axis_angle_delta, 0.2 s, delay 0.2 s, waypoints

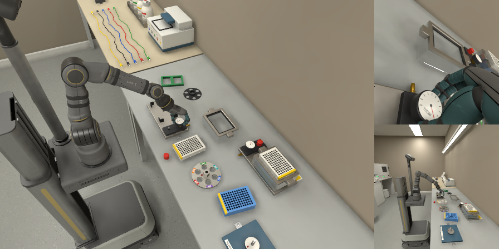R 465 -47 911, -1 0 -100, 84 -54 -1, 37, tips 12 14 105, 18 64 105, 3 62 105. Base. Camera 118 -798 1820, 30 59 -75, 89 -45 1

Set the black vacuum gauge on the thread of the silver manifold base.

position: 0.2 0.2 0.1; rotation: -0.01 -0.02 -1.00 57.7; gripper: 2.2; thumb: 0.5 1.2 -0.2; index: 0.0 -1.0 -0.2; middle: 0.0 -0.3 -0.1
base: 0.0 0.0 0.0
